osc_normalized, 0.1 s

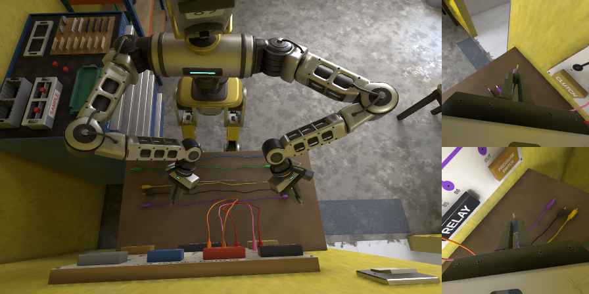R 445 -104 149, 64 -32 -70, -55 -83 -12, 12. L 441 315 208, 52 48 -71, 68 -74 -1, 12. Base. Camera 552 64 952, -36 -1 -93, -2 100 0

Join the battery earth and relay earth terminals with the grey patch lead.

[0.063, 0.055, 0.037, 0.007, -0.006, 0.098, 0.99, 0.059, -0.074, 0.077, -0.001, 0.000, -0.110, 1.00, 0.000, 0.000, 0.000]
